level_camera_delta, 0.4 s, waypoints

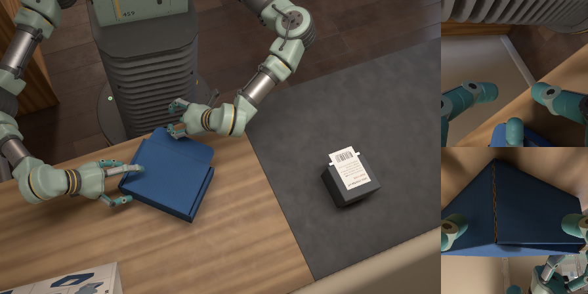R -179 1105 375, 75 60 29, 2 -46 89, 97, tips 0 -57 147, 49 29 147, -48 28 147. L -58 1109 558, -62 70 35, 78 58 22, 36, tips 0 26 147, 22 -13 147, -22 -12 147. Base. Camera 2024, 6 92 39, 100 -6 0

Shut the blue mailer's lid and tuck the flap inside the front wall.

R501500500500500500501i501500500m501500500 L492497486489489505501t500499499i500500500m499500500 B500500500
